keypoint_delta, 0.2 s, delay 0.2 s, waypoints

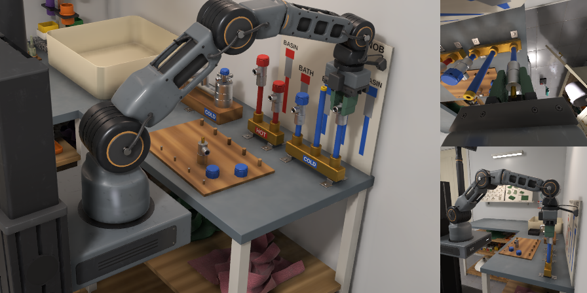R 327 699 1493, 0 100 1, 63 1 -78, 24. Base. Camera 1667, 2 48 88, 100 -5 0

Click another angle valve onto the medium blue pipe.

R501522498505500491491500509 B500500500
